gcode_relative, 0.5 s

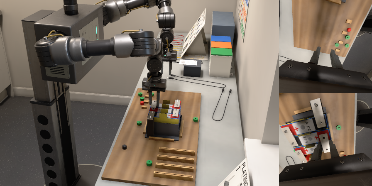R 442 13 144, 1 0 -100, -99 -10 -1, 24. L 439 284 185, 0 0 -100, -99 -11 0, 33. Base. Camera 798 -1446 1009, -25 84 -48, 96 28 -1

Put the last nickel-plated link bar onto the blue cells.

T1 G91 G1 X-0.1 Y0.1 Z-10.0 A0.0 B0.0 C0.0 S0.1
